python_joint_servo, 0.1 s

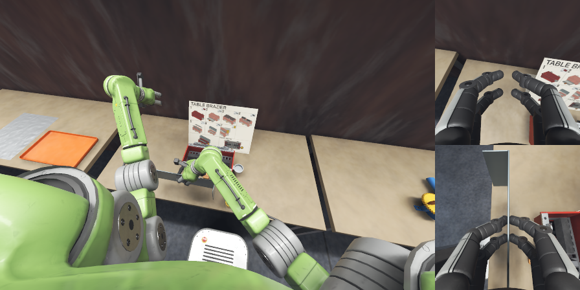R joints -47 -28 83 46 51 -91 72, 347 232 167, 0 57 -82, 100 2 0, 0, tips 19 -4 146, 18 9 146, -18 8 146, -18 -5 146. L joints 29 -1 81 41 43 -95 101, 649 444 345, 69 10 -72, 15 -99 1, 13, tips 19 15 146, 18 -15 147, -18 -15 147, -18 15 146. Torso joints 797. Base. Camera 105 21 814, 57 10 -81, 18 -98 0
right.servo_j([-0.814, -0.482, 1.449, 0.810, 0.890, -1.585, 1.258])
right.gripper.move(0.000)
right.move_thumb(0.019, -0.004, 0.146)
right.move_index(0.018, 0.009, 0.146)
right.move_middle(-0.018, 0.008, 0.146)
right.move_ring(-0.018, -0.005, 0.146)
left.servo_j([0.501, -0.018, 1.413, 0.719, 0.747, -1.650, 1.761])
left.gripper.move(0.013)
left.move_thumb(0.019, 0.015, 0.146)
left.move_index(0.018, -0.015, 0.147)
left.move_middle(-0.018, -0.015, 0.147)
left.move_ring(-0.018, 0.015, 0.146)
torso.move(0.797)
base.move(0.000, 0.000, 0.000)

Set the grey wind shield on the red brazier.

right.servo_j([-0.809, -0.492, 1.455, 0.817, 0.895, -1.589, 1.256])
right.move_thumb(0.019, 0.011, 0.138)
right.move_index(0.018, -0.014, 0.134)
right.move_middle(-0.018, -0.013, 0.135)
right.move_ring(-0.018, 0.016, 0.134)
left.servo_j([0.496, -0.024, 1.419, 0.724, 0.743, -1.652, 1.765])
left.move_thumb(0.018, 0.014, 0.147)
left.move_index(0.018, -0.014, 0.147)
left.move_ring(-0.018, 0.014, 0.147)
